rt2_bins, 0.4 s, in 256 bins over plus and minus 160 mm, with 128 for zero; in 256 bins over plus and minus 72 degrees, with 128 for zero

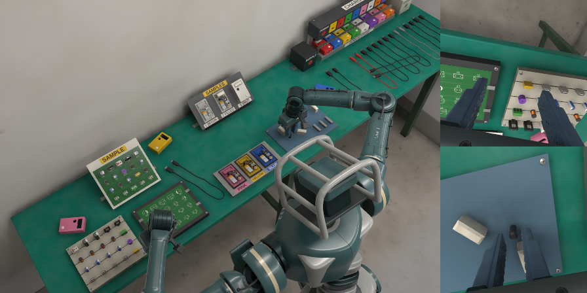R 460 -310 45, 0 0 -100, 0 100 0, 20. L 344 392 133, 22 13 -97, -1 99 14, 60. Base. Camera -282 543 1474, 49 -33 -81, -60 -80 -3

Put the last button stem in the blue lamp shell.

0 128 129 119 128 128 128 209 128 128 128 128 128 128 115 128 128 128
